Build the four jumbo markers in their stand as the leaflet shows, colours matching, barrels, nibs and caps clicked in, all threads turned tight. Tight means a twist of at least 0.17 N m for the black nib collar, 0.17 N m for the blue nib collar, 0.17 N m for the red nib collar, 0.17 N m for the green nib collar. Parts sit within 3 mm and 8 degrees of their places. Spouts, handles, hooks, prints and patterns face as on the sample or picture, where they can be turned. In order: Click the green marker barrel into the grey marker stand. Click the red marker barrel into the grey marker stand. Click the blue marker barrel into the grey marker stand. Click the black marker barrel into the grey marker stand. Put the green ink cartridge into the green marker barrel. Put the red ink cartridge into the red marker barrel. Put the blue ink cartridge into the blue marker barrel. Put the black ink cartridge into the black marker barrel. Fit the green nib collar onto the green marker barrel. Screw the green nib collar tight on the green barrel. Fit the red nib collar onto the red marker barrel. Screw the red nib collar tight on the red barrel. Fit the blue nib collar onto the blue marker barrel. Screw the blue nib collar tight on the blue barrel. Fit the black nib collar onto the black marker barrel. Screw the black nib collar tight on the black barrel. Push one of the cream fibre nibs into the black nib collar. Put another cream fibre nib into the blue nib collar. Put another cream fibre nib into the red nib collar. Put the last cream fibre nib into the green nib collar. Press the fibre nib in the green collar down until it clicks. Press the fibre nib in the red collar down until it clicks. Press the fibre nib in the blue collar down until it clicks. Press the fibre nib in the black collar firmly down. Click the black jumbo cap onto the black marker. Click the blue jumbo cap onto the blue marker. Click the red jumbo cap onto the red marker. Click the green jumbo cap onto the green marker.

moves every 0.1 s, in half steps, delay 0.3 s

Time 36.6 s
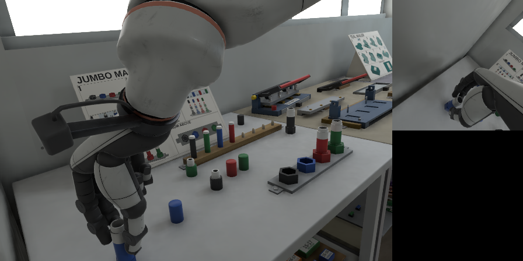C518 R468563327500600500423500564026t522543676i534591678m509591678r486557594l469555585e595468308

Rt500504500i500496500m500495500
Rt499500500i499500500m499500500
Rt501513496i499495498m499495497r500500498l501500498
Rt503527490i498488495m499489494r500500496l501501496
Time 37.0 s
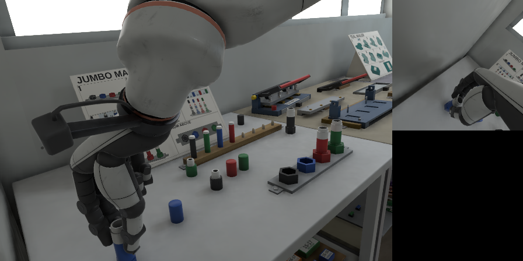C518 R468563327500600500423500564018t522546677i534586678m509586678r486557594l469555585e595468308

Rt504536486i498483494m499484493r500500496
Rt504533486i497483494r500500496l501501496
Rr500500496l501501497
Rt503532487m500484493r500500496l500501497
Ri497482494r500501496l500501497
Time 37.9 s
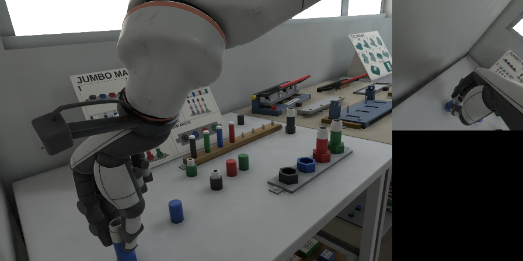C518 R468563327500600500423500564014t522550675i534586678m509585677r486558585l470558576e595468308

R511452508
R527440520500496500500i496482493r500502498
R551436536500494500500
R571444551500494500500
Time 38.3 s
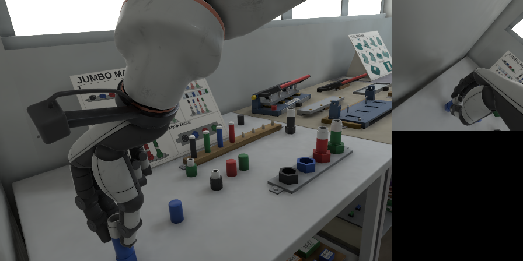C518 R468559327500600501423500564013t522550675i534586678m509585677r486559581l469559574e597468308

R586458562500492500500
R594474568500490500500
R595482570500490500500
R595486570498490499500
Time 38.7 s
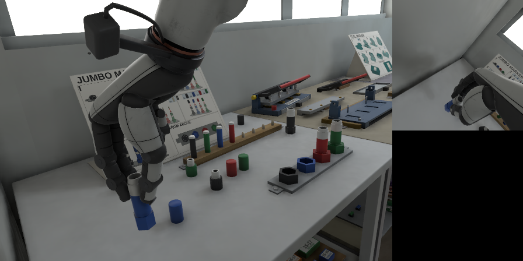C518 R480546337499600501420499560014t522550675i534586678m509585677r486560580l469559572e614464309

R596490572500490497500
R596490572501490498500
R597490571501490498500
R595490570501488498500
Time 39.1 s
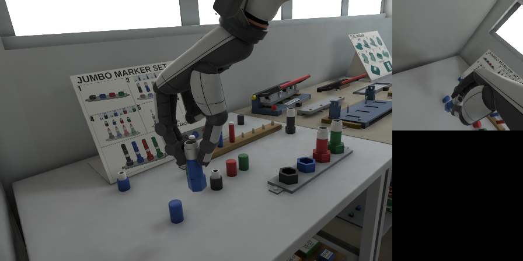C518 R499542350499600500416499554014t522550675i534586678m509585677r486560580l469559572e628463307

R595492570501488496500
R596492572501490496500
R597492574500490497500
R593492570500492497500
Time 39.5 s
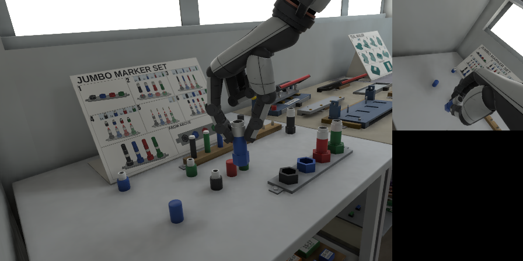C518 R522540367498600501411498546014t522550675i534586678m509585677r486560580l469559572e640464298

R589496567500492497500t502531487r500501499
R579500557500494497500
R565502549501496496500
R546506535501498496500
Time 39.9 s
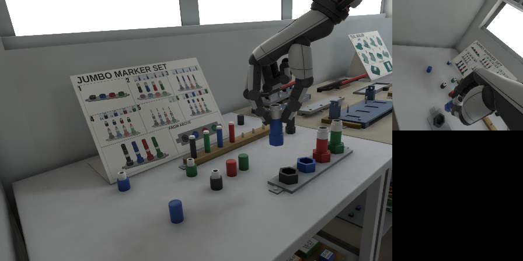C518 R541539381499600500408498540014t522550675i534586678m509585677r486560580l469559572e638465292

R527508520
R514508511
hold
hold
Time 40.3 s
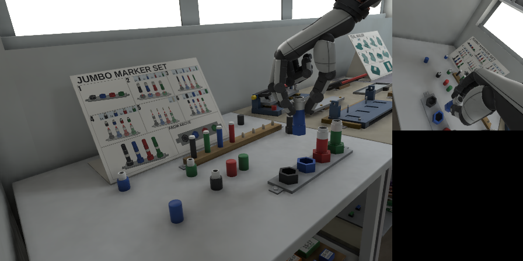C518 R556540392499600501407499537014t521550675i534585678m509585677r486561579l469559572e634464292

hold
hold
R501500498500498500500
hold
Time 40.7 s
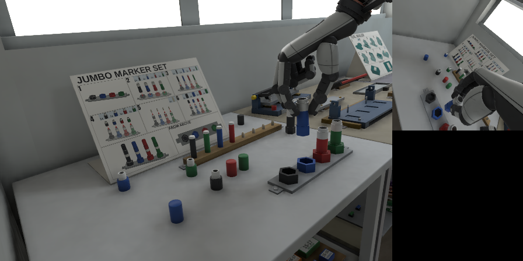C518 R557541393500600501407500537014t521550675i534585678m509585677r486561579l469559572e633464293

R501500498
hold
hold
hold
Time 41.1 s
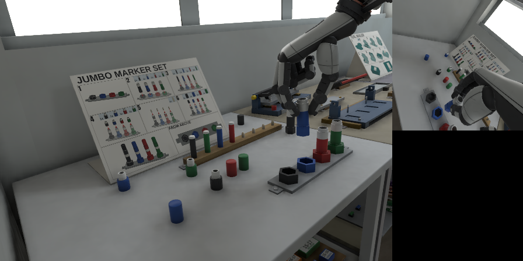C518 R557541392500600501407500536014t521550675i534585678m509585677r486561579l469559572e633464293

R501512498
R504530495500502503500
R508550489502504504500
R515562484501506506500
R512556487502506504500
R505538494
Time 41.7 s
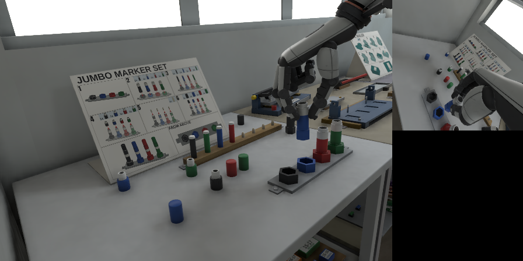C518 R557544392499600501407499537014t521550675i534585678m509585677r486561579l469559572e633464292

R501526498
R501520498
hold
hold
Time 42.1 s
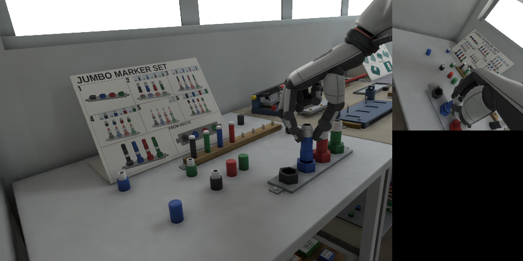C518 R558555390497600502408496540014t521550675i534585678m509585677r486561579l469559572e634465290

R502502501
hold
hold
R501510498
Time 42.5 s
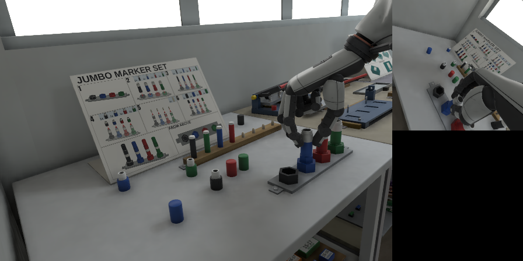C518 R558558390497600502408496540014t521550675i534585678m509585677r486561579l469559572e634465290

R501518498
R503524500t503530488i496481493m499483492
R503524500
R504528498
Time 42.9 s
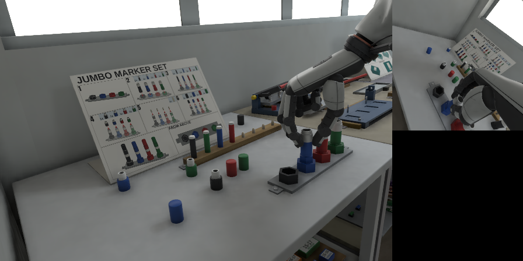C518 R558559390497600502408496540014t521550675i534585678m509585677r486561579l469559572e634465291

R504534498t504533487i498484494m500485493
R503536500
R504540498
R504540498
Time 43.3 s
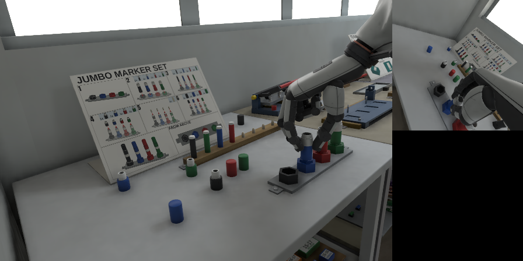C518 R558562390496600502408496540013t521550675i533585677m508584676r486561579l469559572e633464292

hold
hold
R501528498
R501516498497498498500
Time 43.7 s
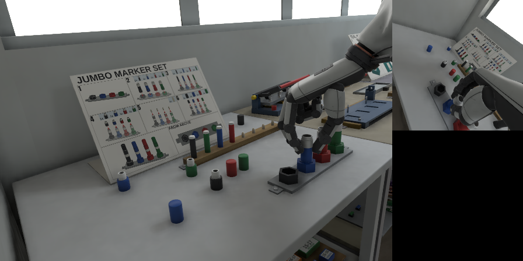C518 R559562390496600503409495540013t522550675i535585677m509585676r486561579l469559572e633464292

R501508498
R501502498
R501500498
hold
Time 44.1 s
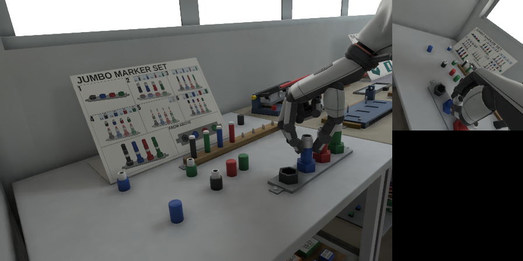C518 R559562390496600502408496540013t522550675i535585677m509585677r486561579l469559572e633465292

hold
R500502500t501517495i498492498m499492497
Rt500501500i500499500m500499500
R502502501t500499500i500501500m500501500
Rt500499500i500502500m500502500
Rt500499500i500502500m500502500
Rt500498500i500502500m500503500
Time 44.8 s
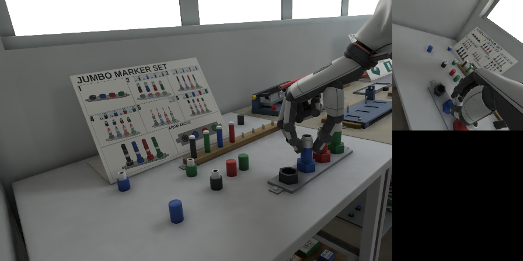C518 R559561390497600502408496539017t522548676i535587678m509586677r486561579l469559572e633465292

Rt500492500i499506500m500507500r500498505l501498504
Rt499492500i499507500l500498504
Rt499495500i499503500m500503500r500496506l501497508
Rm500500501r500498507
Rr500499506l500500504
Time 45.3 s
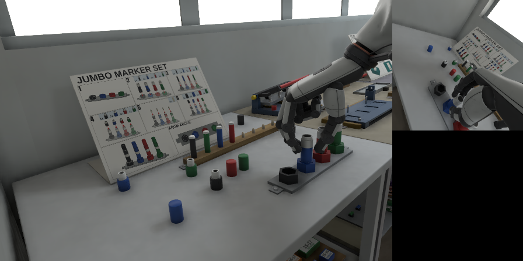C518 R559562390497600502408496539031t522541676i534594678m509593677r486559583l469557576e633464292

Rr500501505l500500503
Rr500500503
Rr500500503l501500502
Rt500500501l501500502
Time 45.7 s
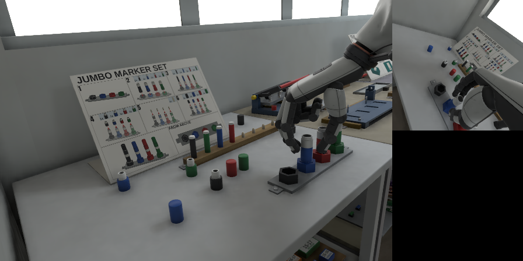C518 R559562390497600502408496539033t521539676i534594678m509594678r486557591l469556582e633464292

R501498498t500497501i500503501m500503500
R501490498t500495500i500504500m500505500
R501478498t500496500m500504500
R502460501i500502500
R502446504
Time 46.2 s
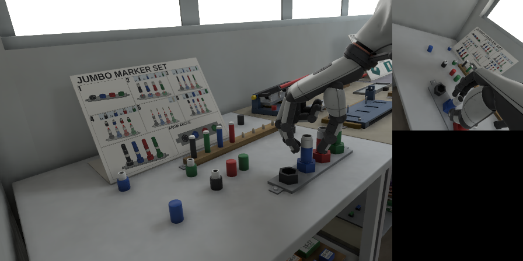C518 R559561390497600502408496539038t521537677i534596678m509596678r486557594l470556585e633465292

R505448524
R510458550
R516474582498498499500
R518486602
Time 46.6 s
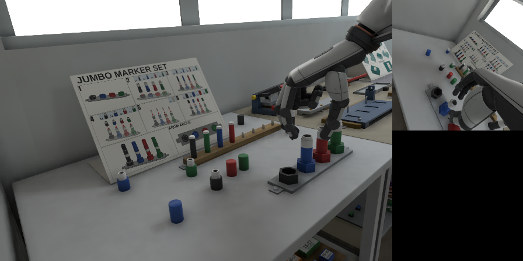C518 R559552390497600502408496539042t521535677i534598678m509598678r486557594l470556585e634465289

R520496610500498497500
R521500611500496497500
R521502611501496498500
R521502611501498498500
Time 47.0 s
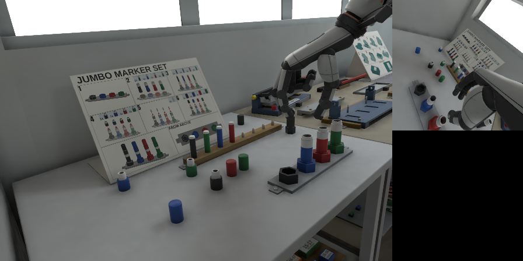C518 R562547409497600501408497538042t521535677i534598678m509598678r486557594l470556585e628463302

R520504610501498498500
R520506610
R518508596503498500500
R515510574
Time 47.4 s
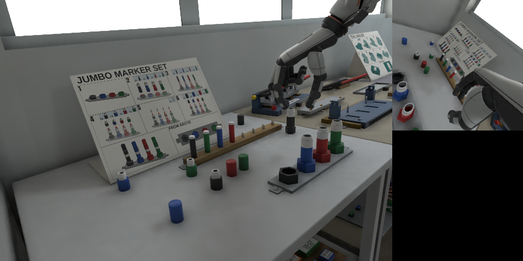C518 R568547437499600499406500535042t521535677i534598678m509598678r486557594l470556585e622466331

R510510550
R506510529503500500500
R502506511
hold
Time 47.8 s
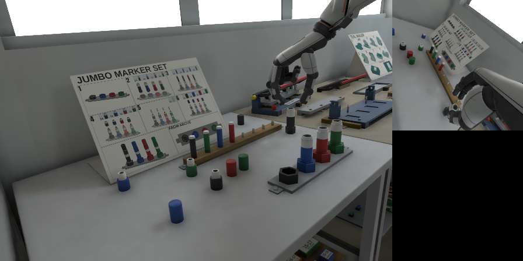C518 R571550454500600499406500534042t521535677i534598678m509598678r486557594l470556585e620472347

hold
hold
hold
R500496497
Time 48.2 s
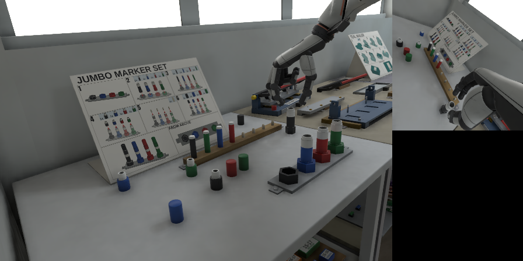C518 R571551456500600500406500534042t521535677i534598678m509598678r486557594l470556585e620473349

hold
hold
hold
R501510498
R502524497
